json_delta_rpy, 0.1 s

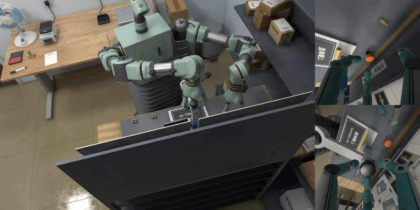R 526 42 1199, 1 2 -100, 97 -25 1, 46, tips 0 -31 147, 27 16 147, -27 16 147. L 581 214 1038, 31 -29 -91, 67 74 0, 73, tips 0 83 146, 21 -13 147, -22 -13 147. Base. Camera 1103 -262 2137, -56 13 -82, 40 91 -12

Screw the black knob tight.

{}
